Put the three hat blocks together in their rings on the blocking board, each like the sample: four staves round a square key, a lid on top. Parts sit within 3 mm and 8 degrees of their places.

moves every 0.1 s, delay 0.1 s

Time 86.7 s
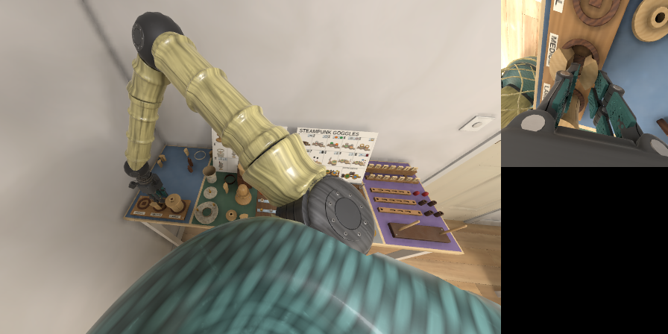C553 R386691345501600493509507599026e448531365

R501467499
R504459500500499501510e520470502
R517467503500491504500e529473510
R533483507500481507500e536480517
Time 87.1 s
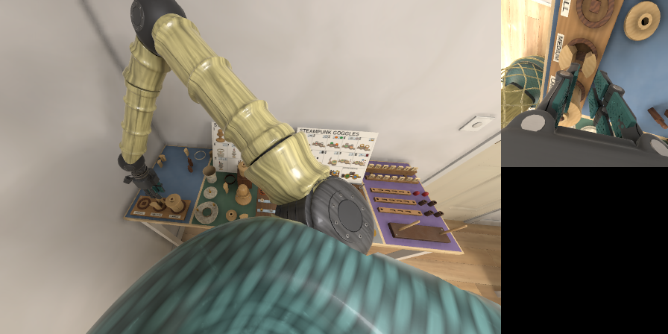C553 R386678346501600493509506599031e453521365

R542494509499476509500e542488523
R545499510498474509500e548496529
R546502510497473509500e555504535
R546503510497474510500e563512538
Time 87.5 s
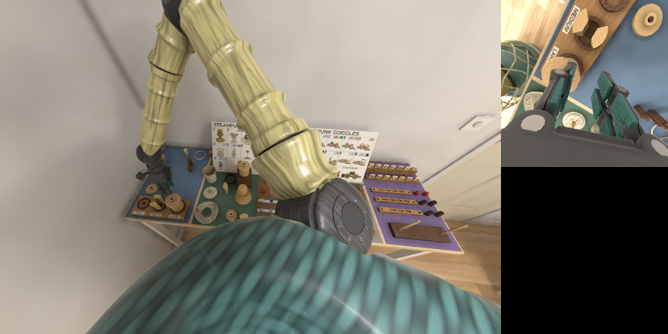C553 R402674349491599491476507597036e470515374

R547504509496474509500e566515536
R547504509494474508500e566518532
R544504509494475507500e568523529
R542504508494476507500e571528526
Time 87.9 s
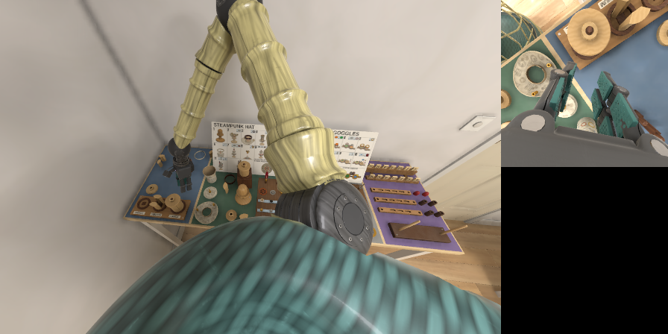C553 R422675353482596479440506579036e497520388

R543504508493476506500e569530521
R544504508492475505500e562528515
R544505508491474505500e562534512
R544506508491474504500
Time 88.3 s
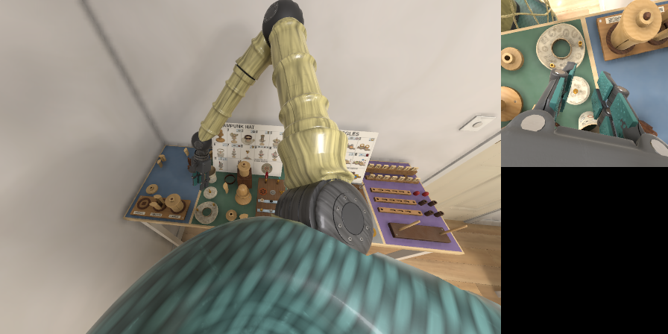C553 R441677357484591463415506552036e526532397

R544506509491475503500
R542507508491476502500
R533507506492481501500
R523507504495486500500
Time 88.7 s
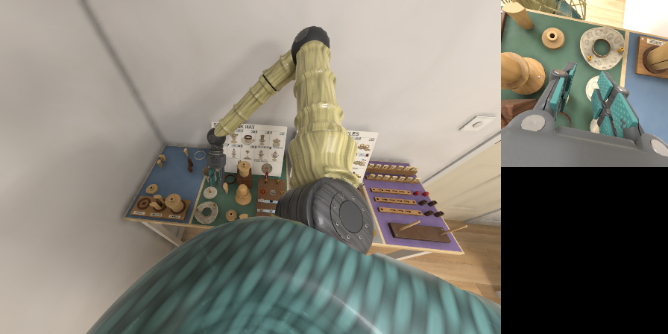C553 R460679360495585447402505517036e549547400

R512505502497492500500
hold
R500500500500499499500
hold
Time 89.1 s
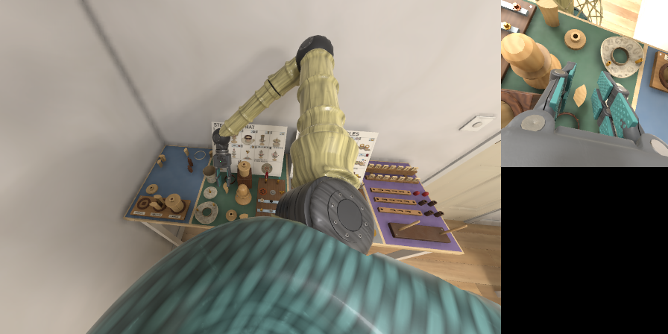C553 R467681362501581442400504504036e552551400

hold
hold
R499506500
R499513500500499500500
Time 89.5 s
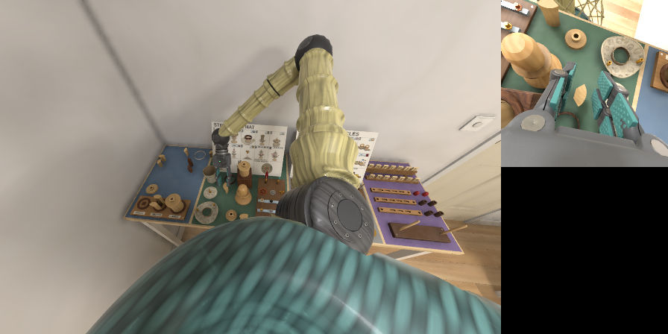C553 R466681362502581442400505503036e552550400

R499515499
R499513499
R500510499
R500507500501500501500
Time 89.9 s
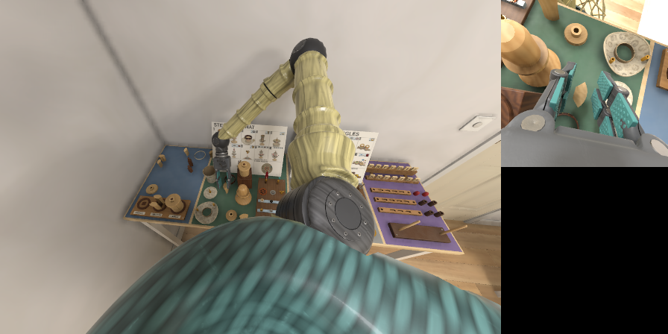C553 R466687362503581442400505502036e548553401

R500504500
hold
hold
R500499499500500500478
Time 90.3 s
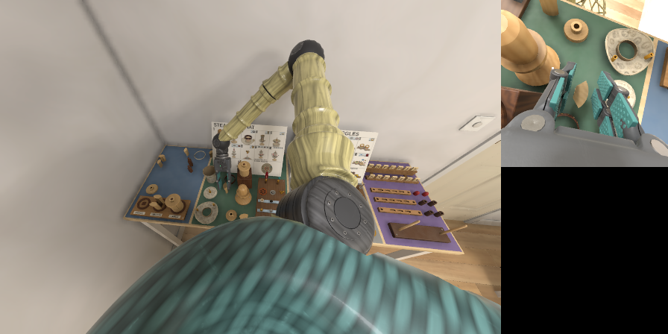C553 R466689362502582442400505502036e547554401

hold
hold
hold
hold
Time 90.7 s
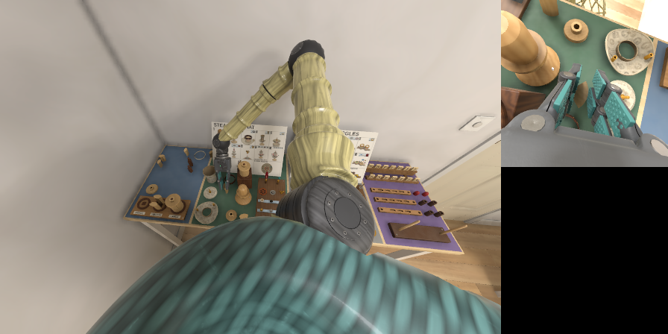C553 R466689362502582442400504502021e547554401

hold
R499490499
R498479499
R495465498e514485496
R490455496e514482495
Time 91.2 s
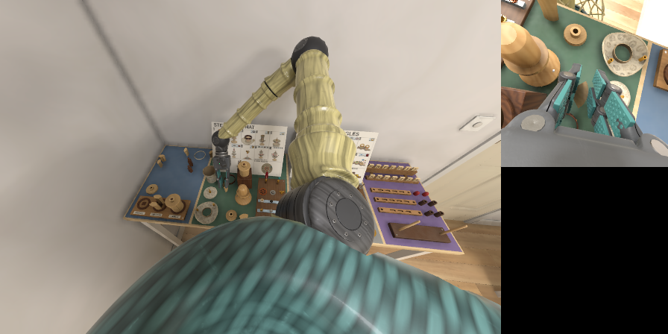C553 R466683362502582443400504503021e549552401

R482450495e506479495
R475451493
R468455492
R462458490499501499500
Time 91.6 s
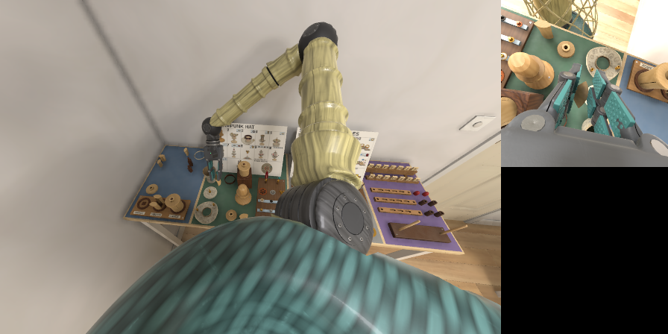C553 R457663360502582443400504503021e552543399

R458463488
R455467488
R452473488
R450477487500501501500
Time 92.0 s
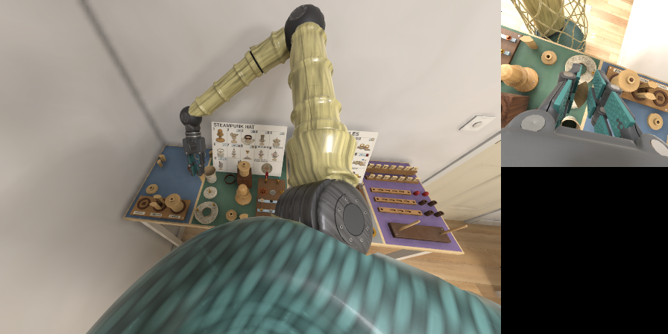C553 R439648355503582443400506503021e539533398

R449481486e458493497
R448485487
R447490487500501500500
R446495486500502500500
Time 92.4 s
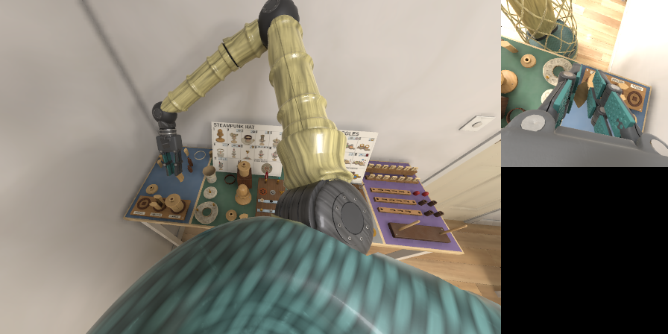C553 R417640350502582443400505504021e520529396

R445501486
R446506487
R448514487500501501500
R451522488
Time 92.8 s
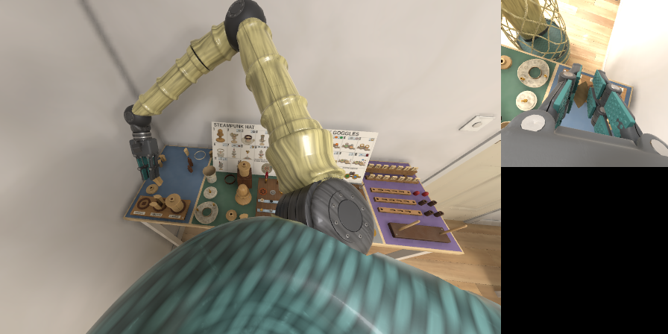C553 R394641344502582442400506505021e497530392

R456531489
R462539491501502501500
R473547494
R483552497e475538496
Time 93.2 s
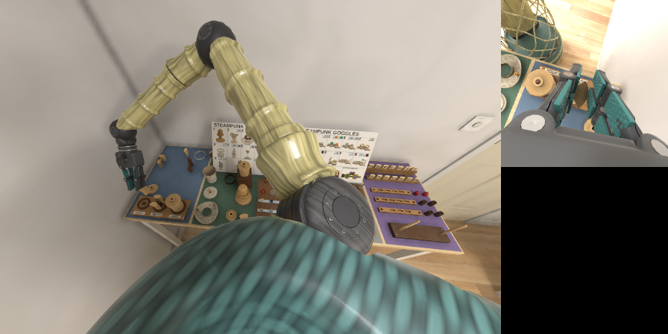C553 R376655339502582442400506506021e477540387

R492554499e484539499
R498551500
R501540501
R501528501
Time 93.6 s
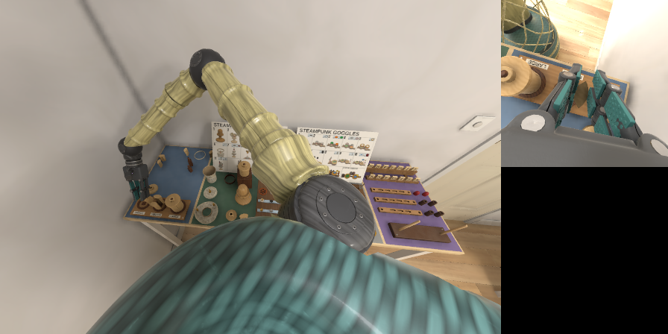C553 R373677338501582442400506506021e468555385

R501515500
hold
R501500500500500500500
hold
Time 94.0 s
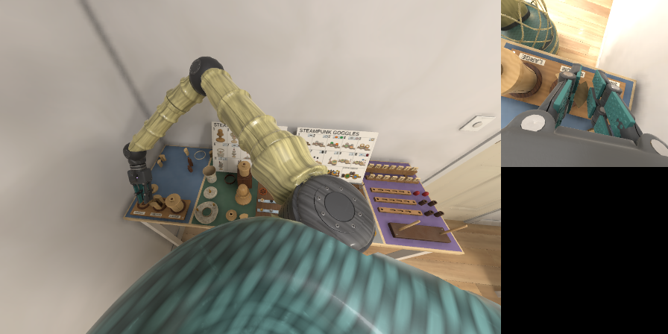C553 R373682339501582443400505507021e466560385

hold
R502502500
R504504500
R504504500
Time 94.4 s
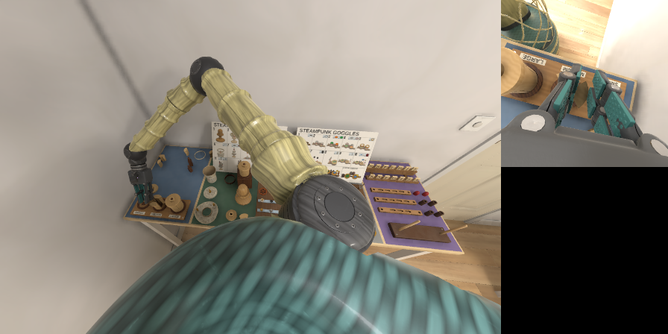C553 R374683339501582443400506507021e467560385

R503503500
R502503500
R501503499
R501504499
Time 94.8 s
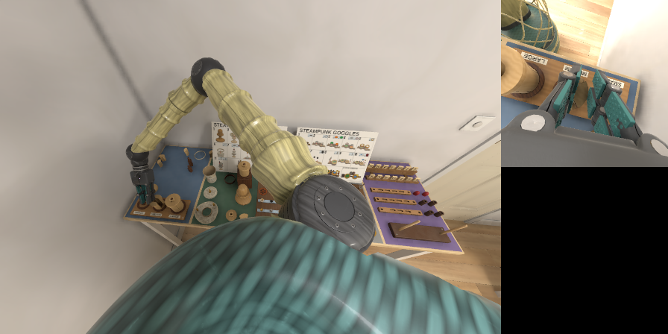C553 R375684339501582443400506507021e467561386

R500505500
R500505500
R500504500
hold
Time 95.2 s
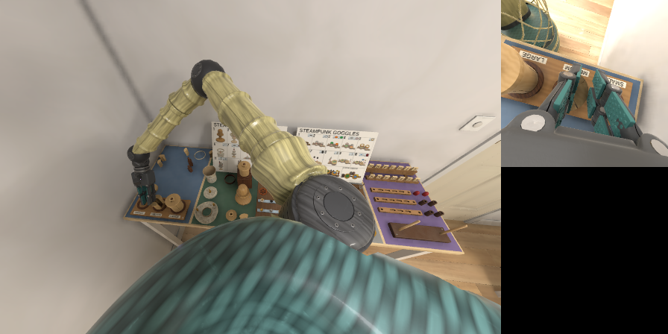C553 R375686339501582442400506507021e467562386

hold
R500500500
hold
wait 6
R500500500500500500514
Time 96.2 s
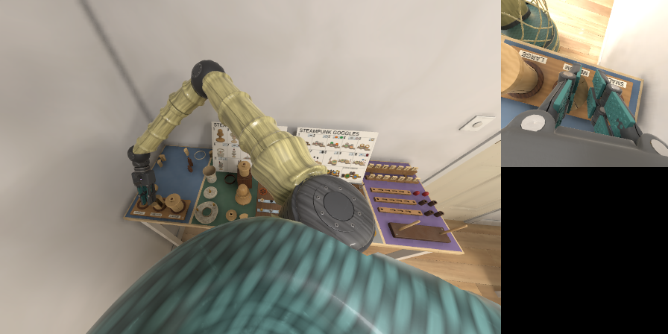C553 R375687339501582442400505507021e467563386

R500500500500500500506
hold
hold
R500497499
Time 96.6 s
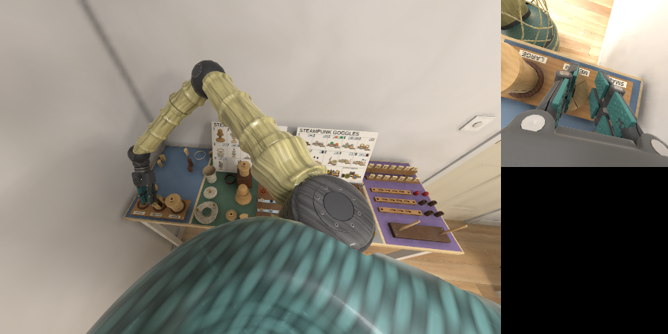C553 R375687339501582442400505507027e467563386

R500489499
R504480499502502500509
R515471497506505500500
R527467495510508499500
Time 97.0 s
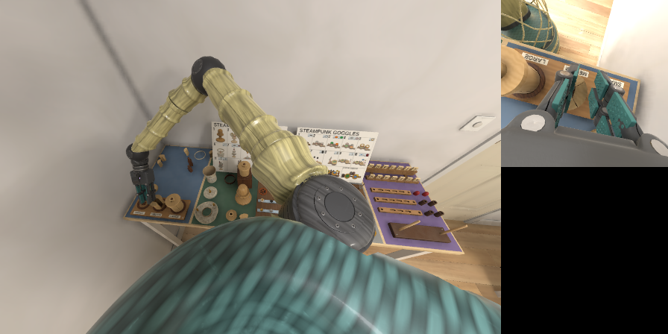C553 R376682339500582443400505508027e468558386

R537472494513512497500
R544480493515514496500e507430483
R547488492517515494500e496428471
R549493492517515493500
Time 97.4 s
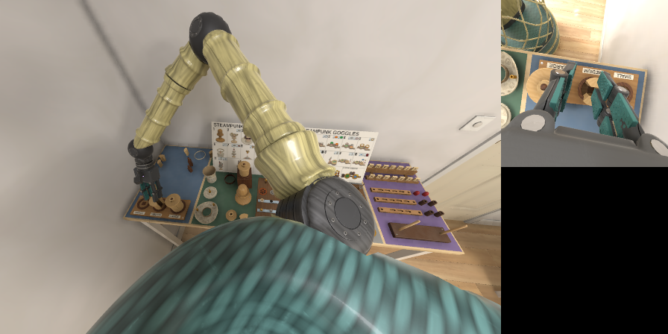C553 R390671337494591460403505525036e474531383

R551496493517515492500e470434445
R551498493517516491500e464444439
R551500492517516490500e459456434
R551502492516516488500e455467431
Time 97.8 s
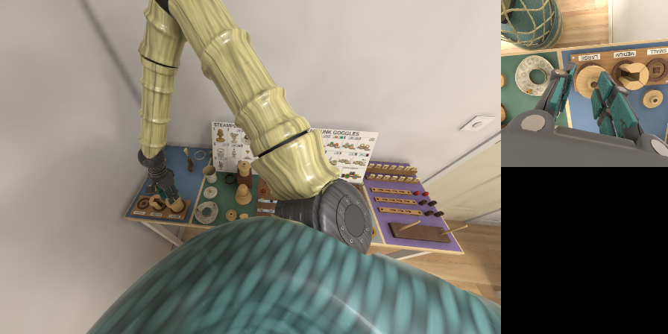C553 R412669334497599484413505549036e464504362

R551503493515516487500e456480434
R551504493515516487500e460491441
R552506492514516486500e464501450
R552507492513516485500e465509456
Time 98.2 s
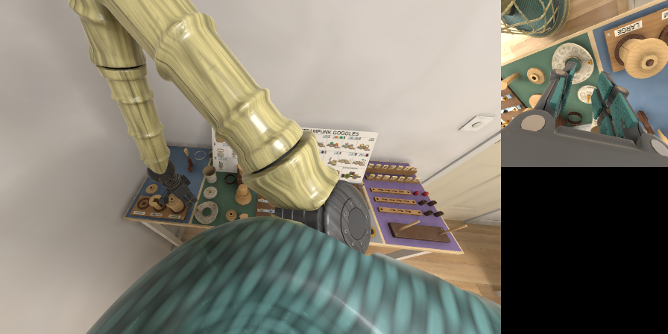C553 R434669331513599505428506569036e447493335

R551507493512516484500e468515465
R551508492511515484500e472520476
R552509491510515483500
R551510492509516483500
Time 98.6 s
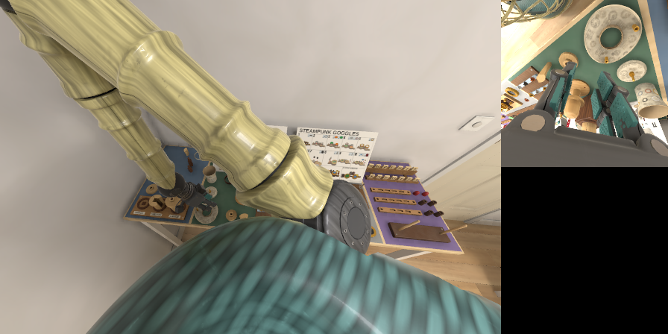C553 R457672328536592516448505585036e434498319

R550511491508516483500
R550512490507516482500
R548512491505515483500
R544512492504514484500e492540527
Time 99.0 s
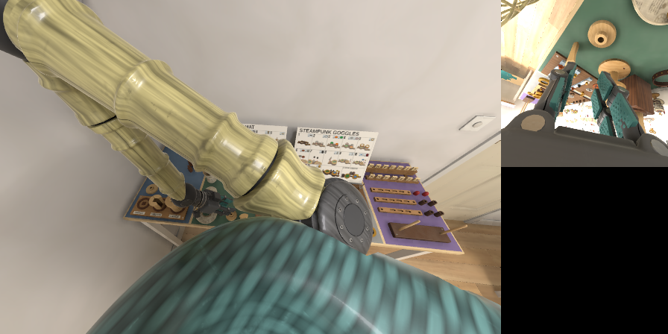C553 R478676324561578516470504595036e425511320

R535511493503511487500e495536523
R524510495502507491500e496528516
R511506497501503495500e498516509
R503502498500501498500e499506503
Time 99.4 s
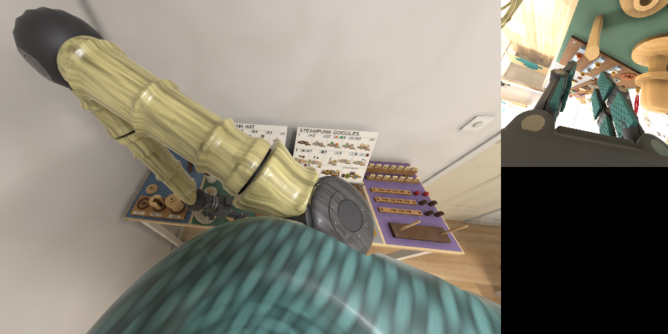C553 R494680322576565508487503599036e423525329

R500500499
hold
hold
hold
R500506500
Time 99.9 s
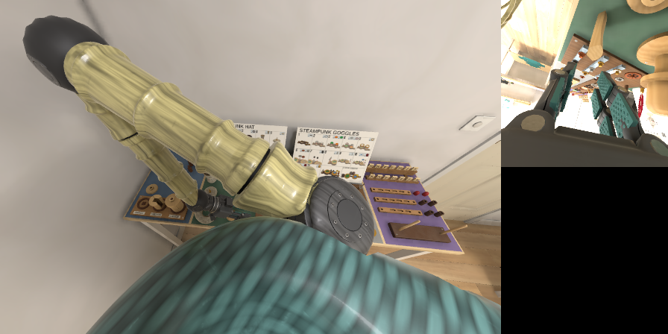C553 R495681321577564507488503599036e423527330

R500513501500499500500
R500515501
R499514501
R499511500
